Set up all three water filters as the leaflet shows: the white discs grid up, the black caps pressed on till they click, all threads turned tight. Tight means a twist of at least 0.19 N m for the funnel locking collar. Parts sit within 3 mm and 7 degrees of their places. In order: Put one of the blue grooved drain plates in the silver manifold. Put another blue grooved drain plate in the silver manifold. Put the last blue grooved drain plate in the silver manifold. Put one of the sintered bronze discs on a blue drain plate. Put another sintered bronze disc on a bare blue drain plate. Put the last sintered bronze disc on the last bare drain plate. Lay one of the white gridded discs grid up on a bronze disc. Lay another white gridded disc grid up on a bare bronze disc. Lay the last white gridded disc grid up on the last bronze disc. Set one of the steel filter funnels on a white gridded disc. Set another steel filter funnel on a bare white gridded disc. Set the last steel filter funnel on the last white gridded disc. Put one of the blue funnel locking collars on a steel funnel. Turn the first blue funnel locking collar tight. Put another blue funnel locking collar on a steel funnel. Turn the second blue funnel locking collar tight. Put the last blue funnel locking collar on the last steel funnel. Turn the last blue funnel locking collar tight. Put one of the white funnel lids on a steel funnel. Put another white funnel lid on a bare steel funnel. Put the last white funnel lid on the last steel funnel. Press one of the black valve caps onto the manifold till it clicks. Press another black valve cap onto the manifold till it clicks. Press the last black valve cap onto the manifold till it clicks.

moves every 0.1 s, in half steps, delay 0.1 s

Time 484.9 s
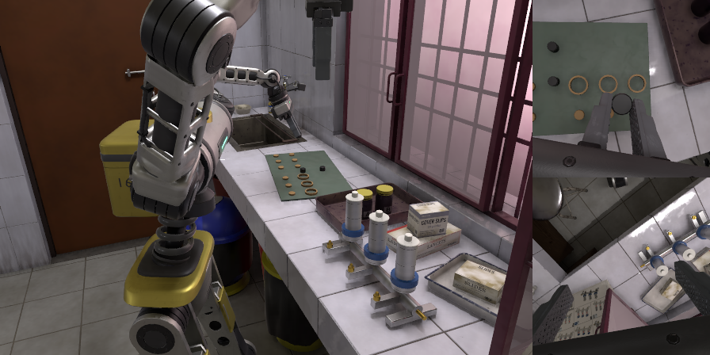C522 R521526426500600500506500600110e479506378 L525613611543590495487501401021e434551591

L542500397498514500500e522502510
L539500395500514500500e529502511
L539500393500514500500
L537500393500514498500
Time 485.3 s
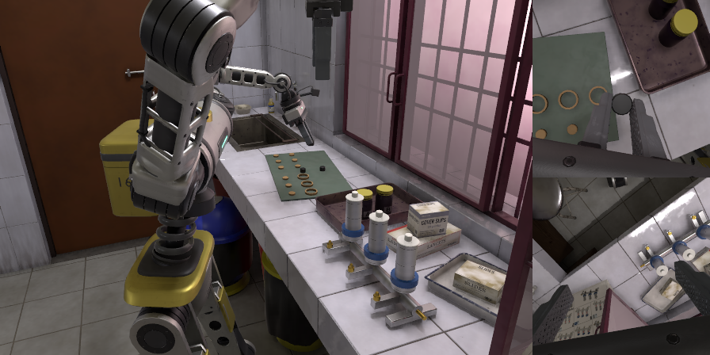C522 R521527425500600500506500600110e479506378 L533614588542590491477501403021e440552593

L535500396498516500500
L531500394498516500500
L529500393500514500500
L526500391500514500500
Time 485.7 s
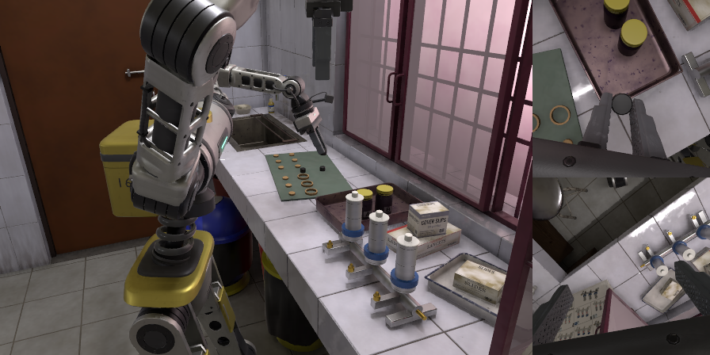C522 R521526426500600500506500600110e479506378 L541613566541590486466500406021e452556597

L526502391500514500500
L524502392498514498500
L520500390498514498500
L518500389500514500500
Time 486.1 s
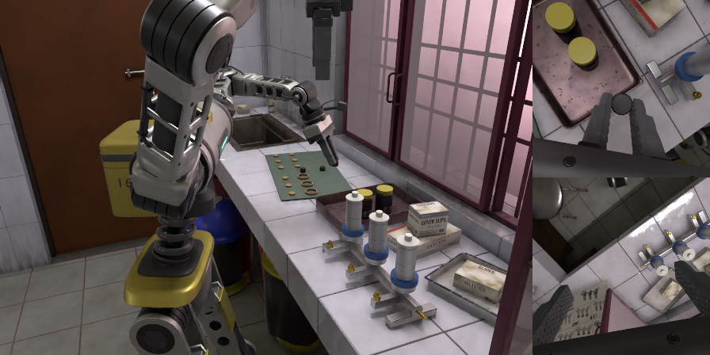C522 R521526426500600500506500600110e479506378 L546614543539590481457500410021e471567598

L518500389500514500500e613562473
L516500389500514500500e613552460
L512498390500516500500
L508500389500516500500
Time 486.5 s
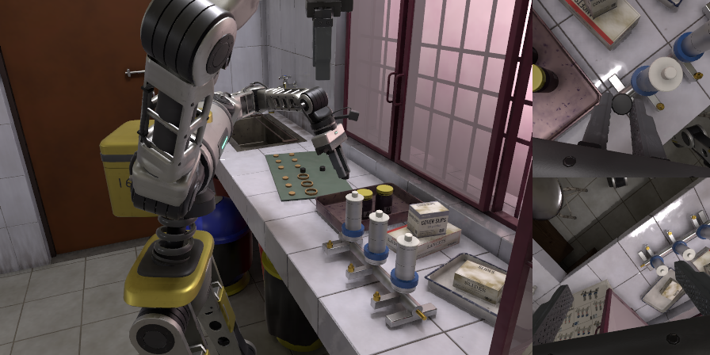C522 R521526426500600500506500600110e479506378 L550614516537590477446500416021e495579590

L508500389500514500500
L506500389500514500500
L503500387498514500500
L503500387498514500500
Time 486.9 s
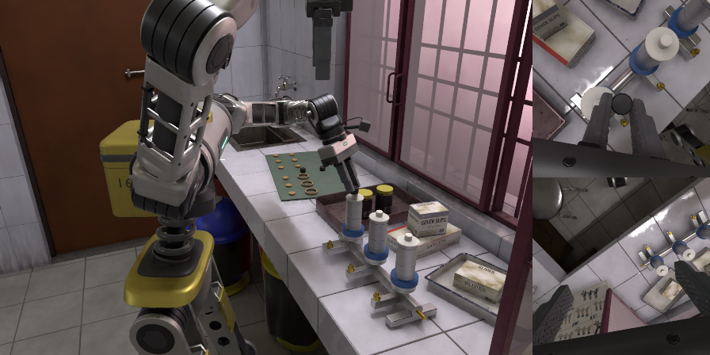C522 R521526426500600500506500600110e479506378 L551614495534590474439500421021e515586573

L506500389500514500500
L506500389500514498500
L504504389500514498500
L502516394498516498500
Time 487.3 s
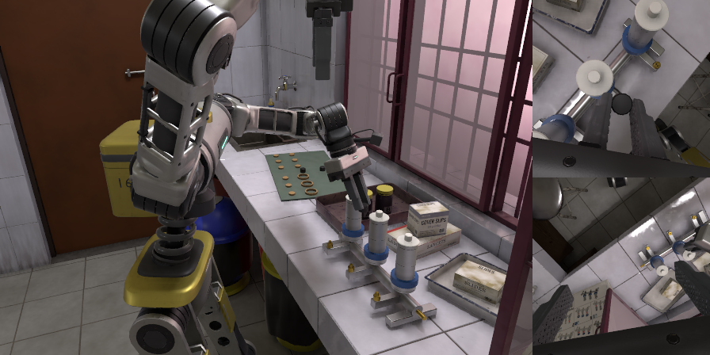C522 R521526426500600500506500600110e479506378 L552614471531590471431500428021e529588552

L503534400498516500500
L504564424498510500500
L503588449
L501600475
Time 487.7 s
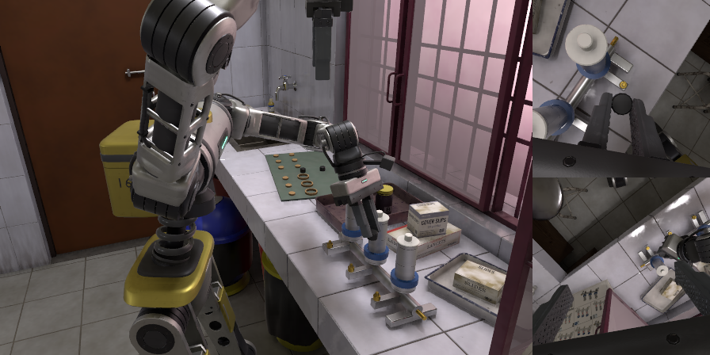C522 R521526425500600500506500600110e479506378 L553626451529590468425500434021e531594539

L501598494
L500580502
L499556504
L498530502
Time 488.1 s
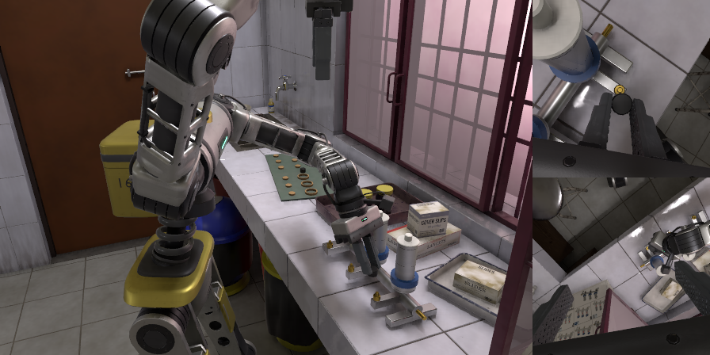C522 R521526426500600500506500600110e479506378 L553642450529590467425500434021e527602539

hold
hold
hold
hold
L510502490
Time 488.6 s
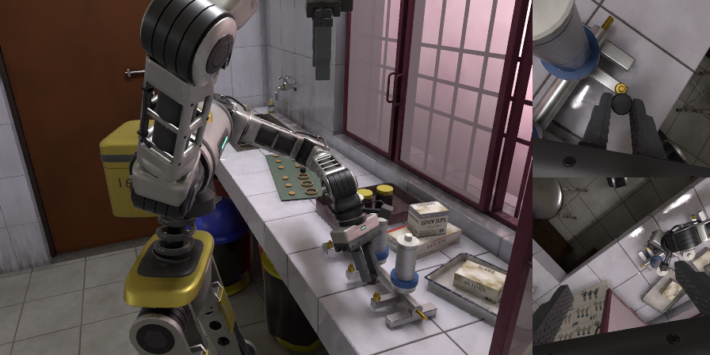C522 R521526426500600500506500600110e479506378 L553644450529590467425500434021e527602539

L519508480
L515512481
L506516491
L502518498
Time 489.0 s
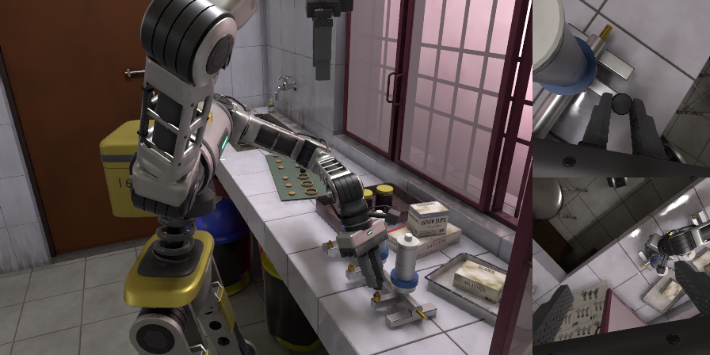C522 R521526425500600500506500600110e479506378 L556647447529590467425500434021e527603536

L500520500
L500522500
L500522500
L500518500
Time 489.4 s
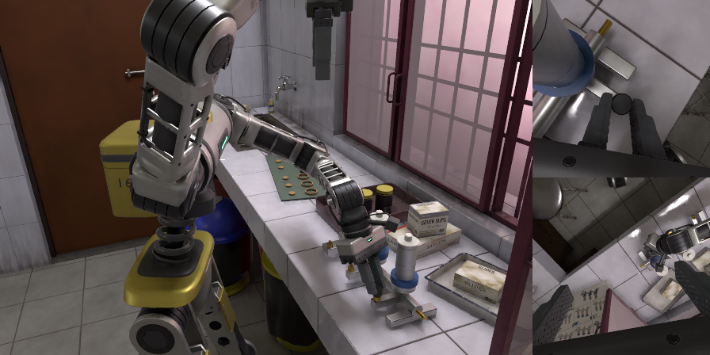C522 R521526426500600500506500600110e479506378 L556651447529590467425500434021e526605536

L500518502
L500518502502500502500
hold
hold
L500508500
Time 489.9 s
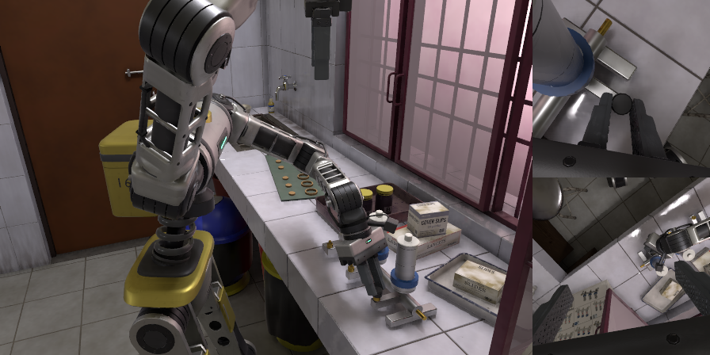C522 R520526426500600500506500600110e479506378 L556651447530589466425500434021e526605536

L500502500
L500498500
L500496500
hold
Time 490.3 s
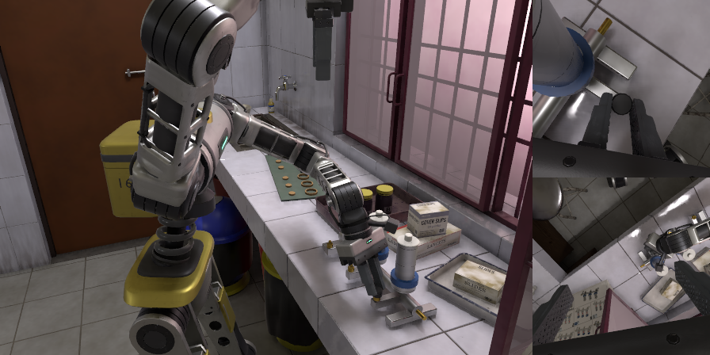C522 R521526425500600500506500600110e479506378 L556651447529590467425500434021e527605536

hold
hold
L500496500500500500513
L500498500
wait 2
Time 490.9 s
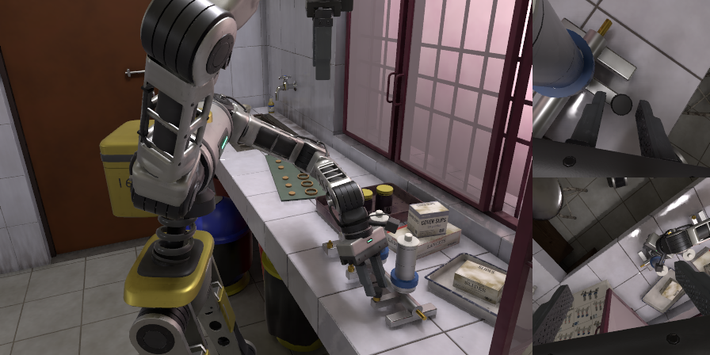C522 R521526426500600500506500600110e479506378 L556650447529590467425500434034e527604536

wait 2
L498482502
L499458504
L496428511
L494410520e518454519
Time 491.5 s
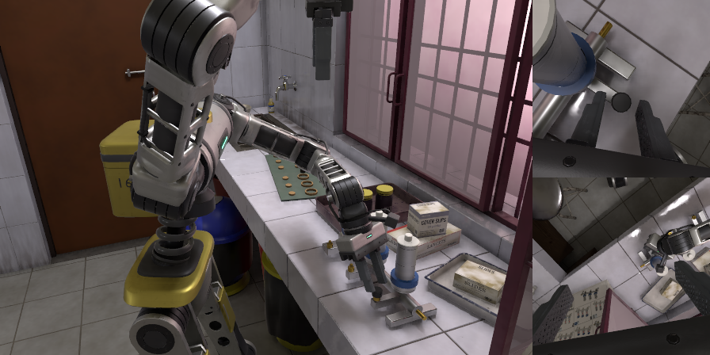C522 R521526426500600500506500600110e479506378 L556645448529590467425500434034e528601537

L490402534
L489404551
L486414568
L487428582
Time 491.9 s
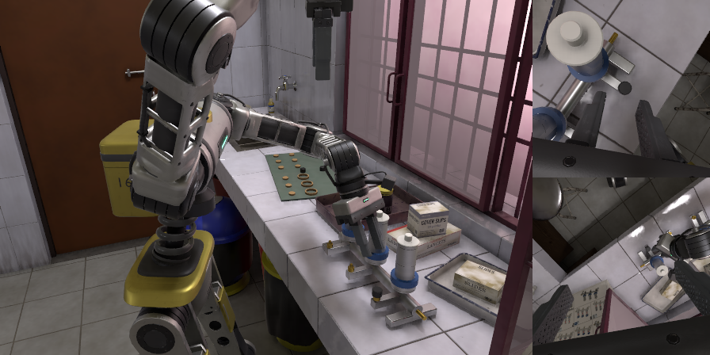C522 R521526425500600500506500600110e479506378 L553624456529590467425500434034e530591546

L487446594500490502500
L487462604500478500500
L487478612500476500500
L487490614502478502500
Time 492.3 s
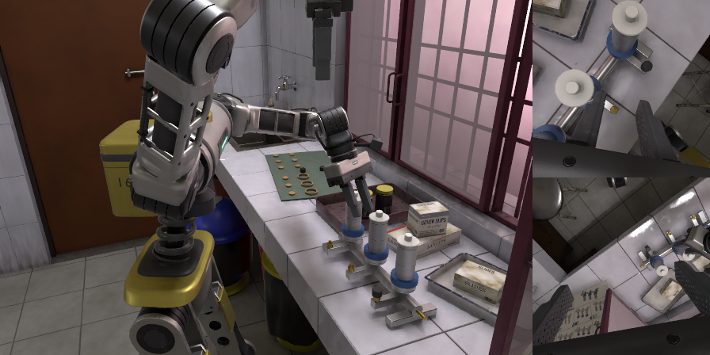C522 R521526425500600500506500600110e479506378 L550613477532590470432500427034e523587564

L487498614502482502500
L487502614500484502500
L487502616500486502500
L487502614500486500500
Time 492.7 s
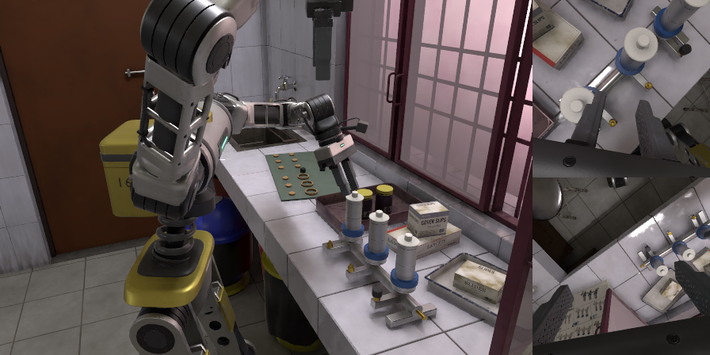C522 R521526426500600500506500600110e479506378 L548612501535590475442500419034e505583583

L487502614500484500500
L487500614502484500500
L487498614502486500500
L487500612500486500500
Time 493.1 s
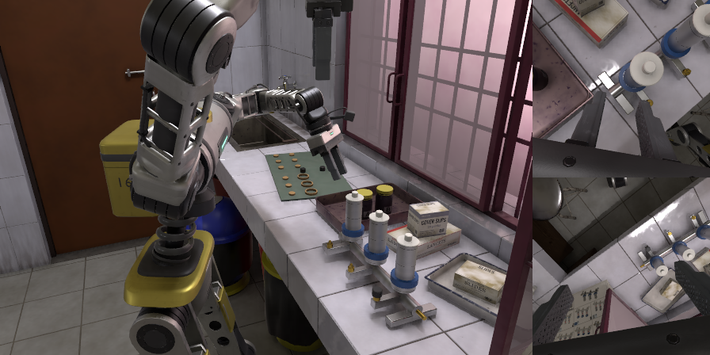C522 R521526426500600500506500600110e479506378 L545612526538590479451500413034e479572596

L487500614500486500500
L487500614500486502500e397438503
L487500614500484502500e409450495
L487500614500484500500e422460488
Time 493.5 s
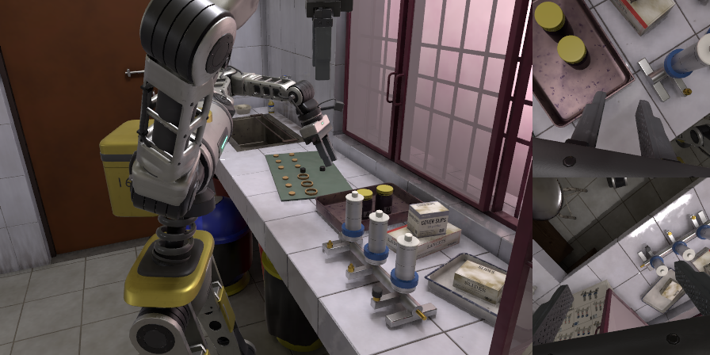C522 R521526426500600500506500600110e479506378 L541612553540590483462500408034e457559597

L487500614500486500500
L487500614502486500500
L487500614502484500500
L487500614500484500500
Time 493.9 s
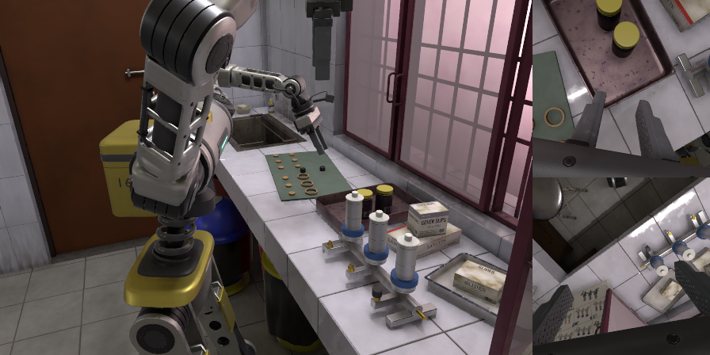C522 R521526426500600500506500600110e479506378 L539612574542590487471500404034e445552594

L487498612500486500500
L487500612500486500500e485504497
L487500614502486500500e492508500
L487500614502486500500e500508502
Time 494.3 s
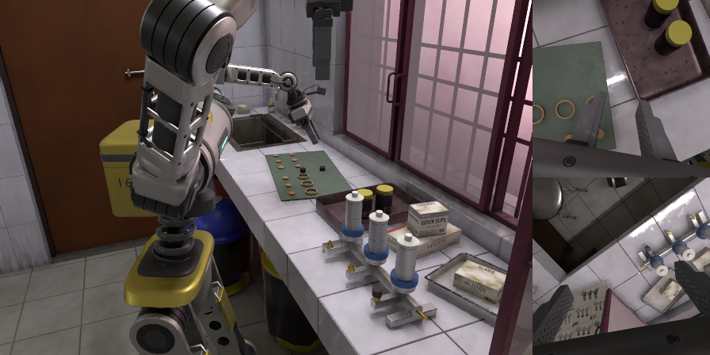C522 R521526426500600500506500600110e479506378 L536612599543590492481500402034e441552593

L485500613500484502500e509508504
L485500613500484502500e516514507
L487500614502486500500
L487504612502484500500
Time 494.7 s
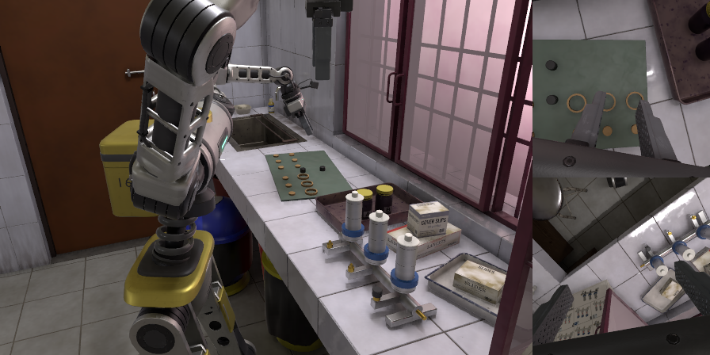C522 R521526426500600500506500600110e479506378 L532612623543590496492500400034e444555595

L486514610500482500500
L487532604500482500500
L491562583502488500500
L494588556
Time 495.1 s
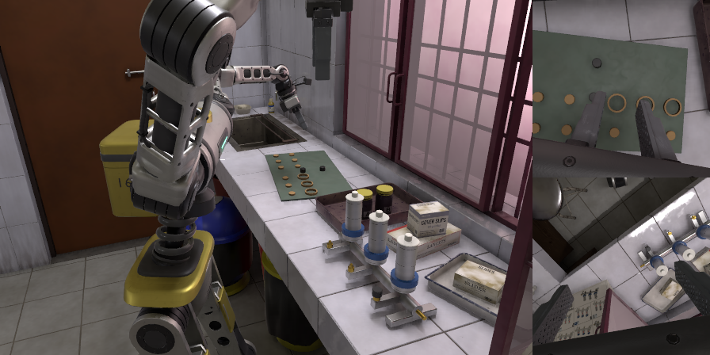C522 R521526426500600500506500600110e479506378 L529617646544590501504499400034e453560597

L497604529
L500610510
L500610502
L500602500
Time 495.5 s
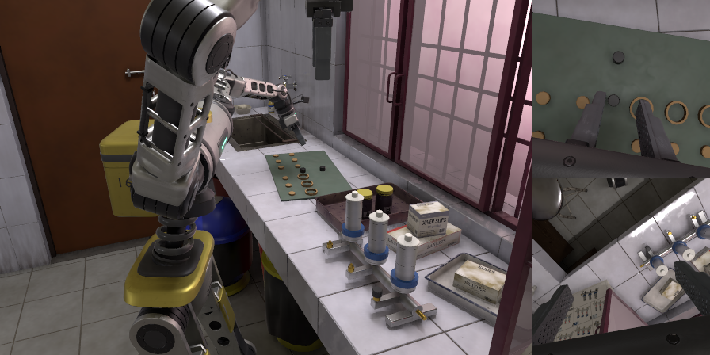C522 R521526426500600500506500600110e479506378 L529639651544590502505500400034e462566598

L498580500
L498556500
L498528500
L500510500
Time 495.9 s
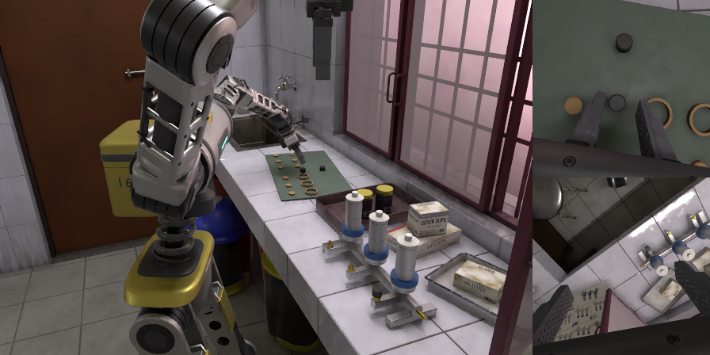C522 R521526426500600500506500600110e479506378 L529654651544590502505500400034e468570598

hold
hold
L500516500
L498530502
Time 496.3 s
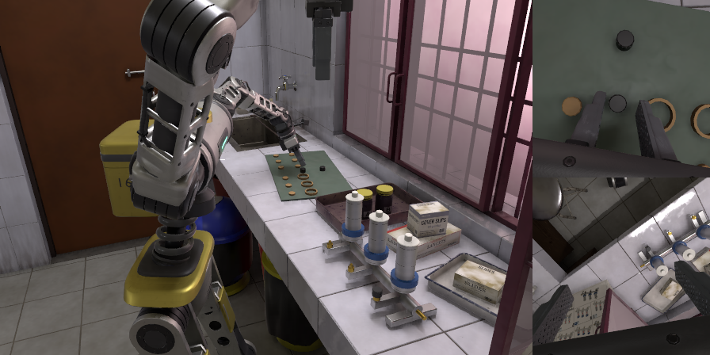C522 R521526425500600500506500600110e479506378 L529656651544590502505500400034e469571598

L498536502
L498530502
L500518500
hold
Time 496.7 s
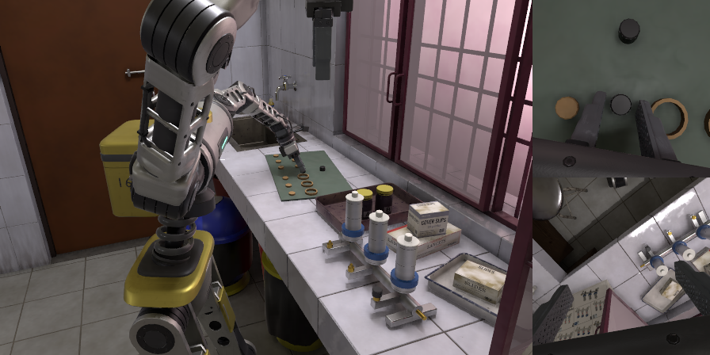C522 R521526426500600500506500600110e479506378 L529662652544590502505500400034e473575597

L500500500
L500500500500500500476
hold
hold
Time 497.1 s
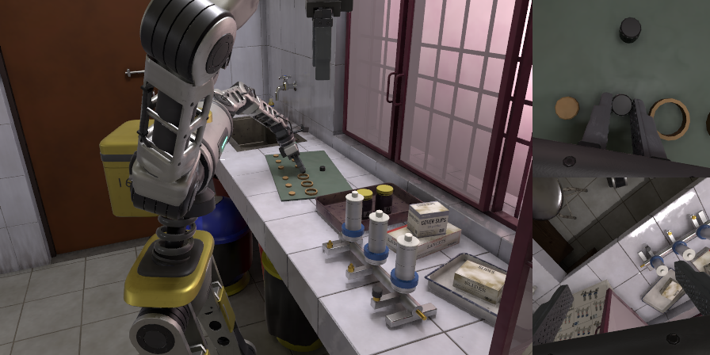C522 R521526426500600500506500600110e479506378 L529662651544590502505500400021e473575597

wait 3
L500480500
L500456500
L498428500
L500408498
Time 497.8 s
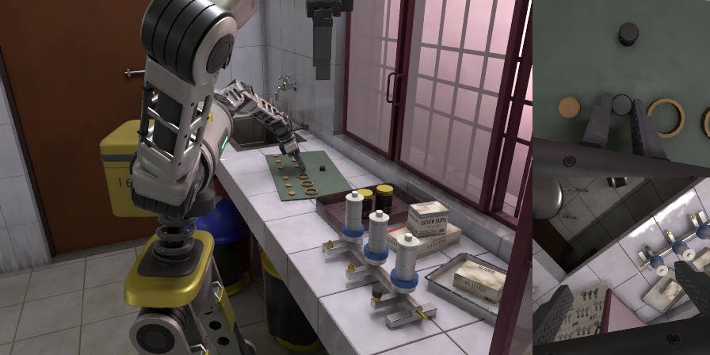C522 R521526426500600500506500600110e479506378 L529654651544590503505501400021e468570598

L501394496498500500500
L500392490e447472500
L501396471e444470496
L505406450500502500500e439470491
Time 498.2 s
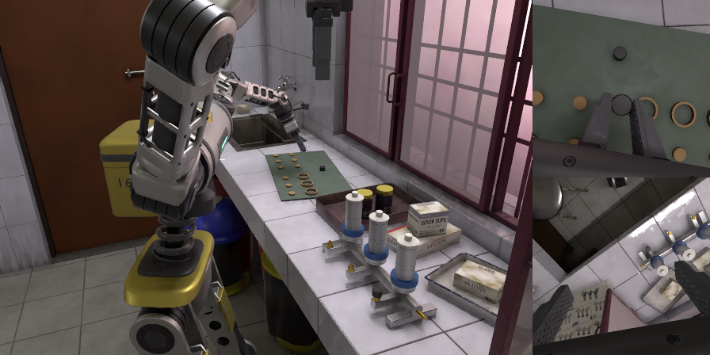C522 R521526426500600500506500600110e479506378 L529634650544590502505500400021e456563598

L506430424500510502500
L510454402500520500500
L510478392498522500500
L509494388498520500500
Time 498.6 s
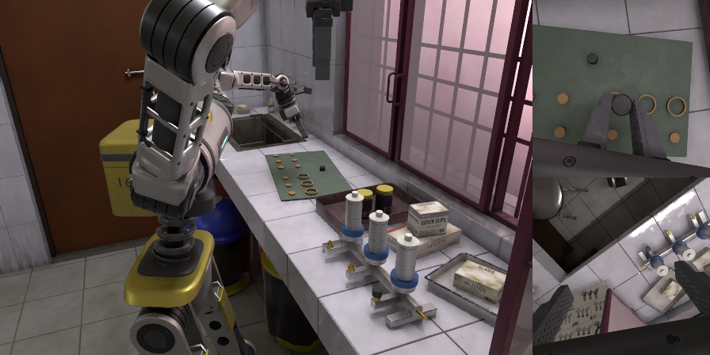C522 R521526426500600500506500600110e479506378 L530620633543590499496501400021e445557595

L509502384498518500500
L511502384498518500500e482490493
L509500384498518500500e487494494
L509500384498518498500e495496497
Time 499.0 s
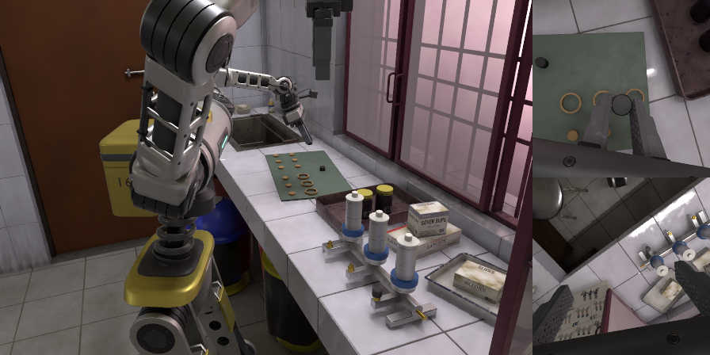C522 R521526425500600500506500600110e479506378 L533620608542590493483501402021e441554594

L509502386500518500500
L511502386500518500500
L511502384498518500500
L509500384498516500500
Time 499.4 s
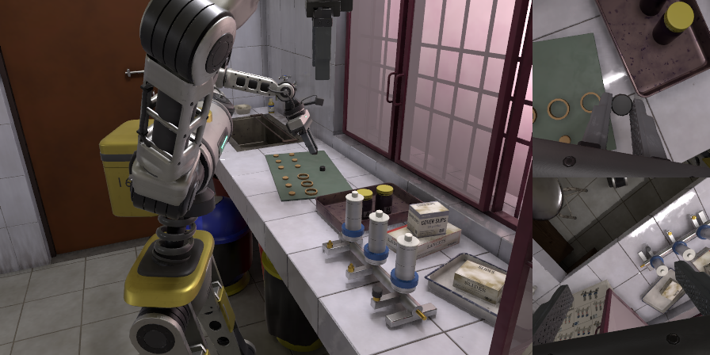C522 R521526426500600500506500600110e479506378 L535620581541590487469500405021e443553594

L509500386500516500500
L509500386500518500500
L509500386498518500500e552532515
L509500386498518500500
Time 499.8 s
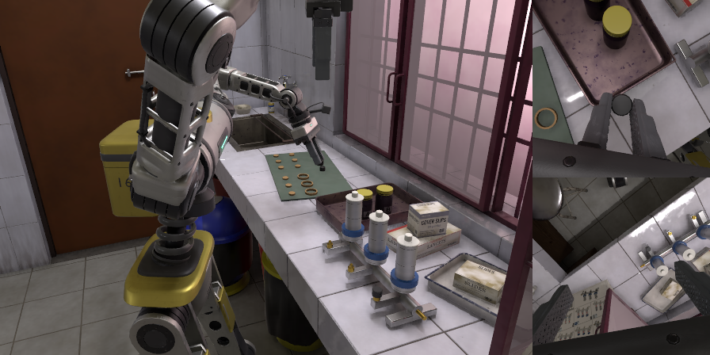C522 R521526425500600500506500600110e479506378 L537620556539590482457500410021e452556597

L509500386500518500500
L509500386500516500500
L509500386498516500500
L509500386498518500500
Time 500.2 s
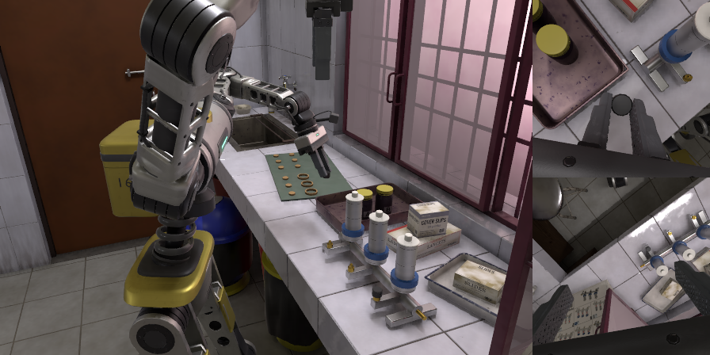C522 R521526426500600500506500600110e479506378 L539620532536590477446500416021e470567598

L509500386500518498500
L509500386500516498500e620562457
L509500386500516500500e621554441
L509500386500518500500e617546427
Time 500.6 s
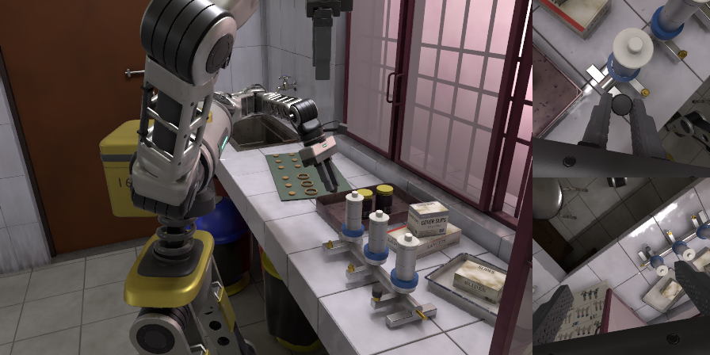C522 R521526426500600500506500600110e479506378 L541620511534590473437500422021e496581589

L507504387500522500500
L506512391500522500500
L506534403498516500500
L505560418498510500500
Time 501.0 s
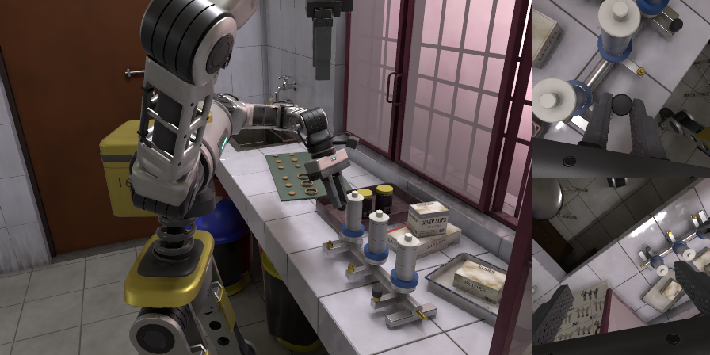C522 R521526426500600500506500600110e479506378 L543622487529590468426500432021e515590572

L504582446
L501592473
L500580492
L500556500
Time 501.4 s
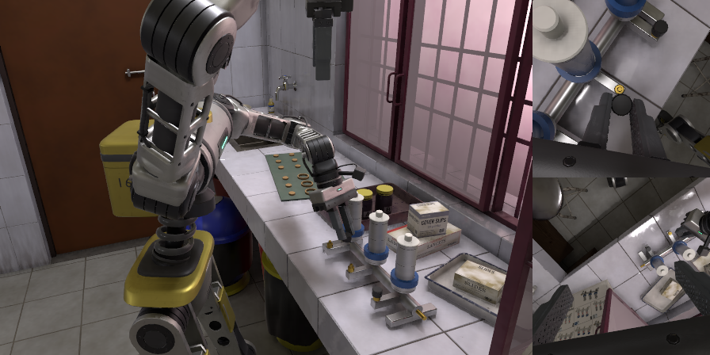C522 R521526426500600500506500600110e479506378 L543639477528590467424500435021e516599566

L500528502
L498510502
hold
hold
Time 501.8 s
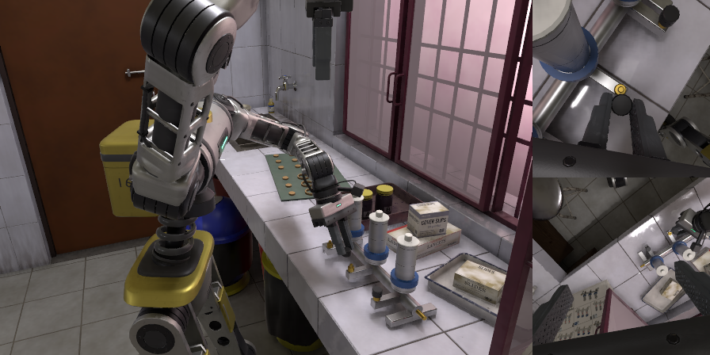C522 R521526426500600500506500600110e479506378 L543644477528590467425500434021e515601566

L510506490
L519510480
L515514483
L508514490
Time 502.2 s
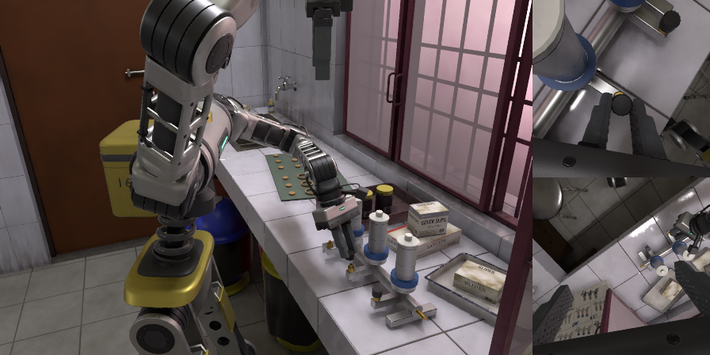C522 R521526425500600500506500600110e479506378 L546646474528590467425500434021e516602563

L502518498
L500520500e500500498
L500522500
L500520500
